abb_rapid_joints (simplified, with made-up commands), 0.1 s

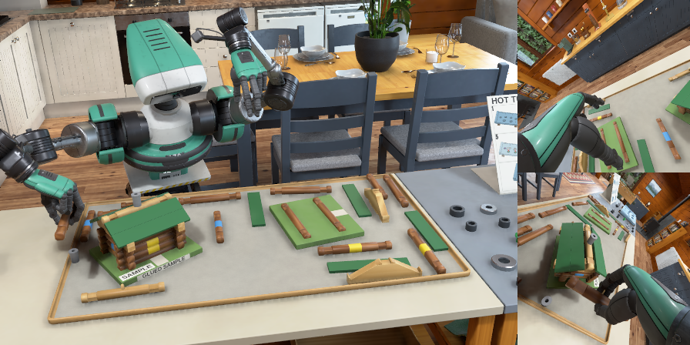R joints 126 46 -79 41 118 -103 -69, 628 -369 999, 1 0 -100, 26 97 0, 15, tips 15 30 125, 24 59 125, 6 60 125, -10 42 56, -22 41 52. L joints 133 22 -55 73 68 -114 43, 573 109 1181, 0 0 -100, -100 0 0, 96, tips 15 12 123, 24 -105 124, 6 -106 125, -10 -40 66, -22 -39 60. Torso joints 103. Base. Camera 1856 -354 1627, -85 32 -42, 38 93 -4
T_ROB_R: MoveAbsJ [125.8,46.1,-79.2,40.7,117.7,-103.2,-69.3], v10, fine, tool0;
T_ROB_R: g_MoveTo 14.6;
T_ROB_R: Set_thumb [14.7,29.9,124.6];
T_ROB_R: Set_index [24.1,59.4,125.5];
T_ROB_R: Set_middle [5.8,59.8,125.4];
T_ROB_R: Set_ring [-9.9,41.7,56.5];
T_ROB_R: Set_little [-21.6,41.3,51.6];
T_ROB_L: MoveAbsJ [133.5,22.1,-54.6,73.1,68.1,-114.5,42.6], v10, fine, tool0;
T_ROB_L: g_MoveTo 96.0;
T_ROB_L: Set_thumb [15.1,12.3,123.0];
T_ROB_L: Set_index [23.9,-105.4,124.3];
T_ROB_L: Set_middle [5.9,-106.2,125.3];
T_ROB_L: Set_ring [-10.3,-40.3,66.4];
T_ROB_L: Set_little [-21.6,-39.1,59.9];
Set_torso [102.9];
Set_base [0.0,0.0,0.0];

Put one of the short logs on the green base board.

T_ROB_R: MoveAbsJ [129.5,43.3,-79.9,36.4,117.6,-106.6,-68.6], v300, fine, tool0;
T_ROB_R: g_MoveTo 0.5;
T_ROB_R: Set_thumb [16.8,49.8,117.9];
T_ROB_R: Set_index [22.3,49.8,122.1];
T_ROB_R: Set_middle [5.4,49.8,121.0];
T_ROB_R: Set_ring [-10.6,42.1,56.0];
T_ROB_R: Set_little [-21.2,41.3,51.5];
T_ROB_L: MoveAbsJ [132.8,22.4,-54.7,73.7,68.1,-114.2,42.8], v30, fine, tool0;
T_ROB_L: Set_thumb [15.1,12.0,123.1];
T_ROB_L: Set_index [23.5,-105.5,124.3];
T_ROB_L: Set_middle [5.5,-106.2,125.3];
T_ROB_L: Set_ring [-10.4,-40.3,67.0];
T_ROB_L: Set_little [-21.3,-39.2,59.8];
Set_torso [105.5];
